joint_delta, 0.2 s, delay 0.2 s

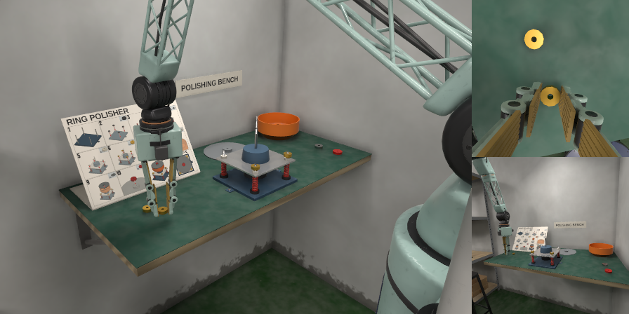R joints -9 52 107 2 21 29, 772 119 57, 0 1 -100, -38 -93 -1, 28. Torso joints 227. Base. Camera -85 608 625, 68 -62 -39, -67 -74 1

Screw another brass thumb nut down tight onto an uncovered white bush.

R553485482478534296488 B500500500
